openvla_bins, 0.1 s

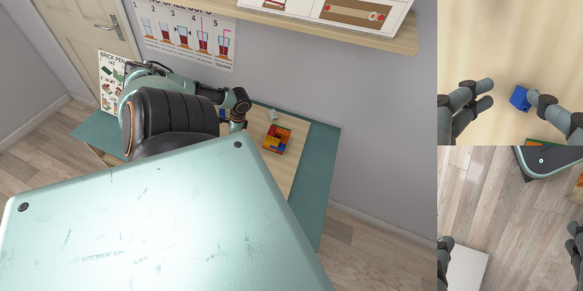R 296 742 514, 0 57 82, 2 -82 57, 126, tips 0 -75 146, 12 74 147, -12 74 147. L 70 -21 888, 0 57 82, 28 -79 55, 38, tips 0 28 145, 12 -27 146, -12 -27 147. Base. Head 71 55. Camera 1588, 0 -57 -82

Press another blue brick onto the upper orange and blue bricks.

128 128 128 128 128 128 255 128 128 128 128 128 128 128 128 128 128 128 128 128 128 128 77 128 128 128 128 128 128 128 128 128 119 138 128 128 128
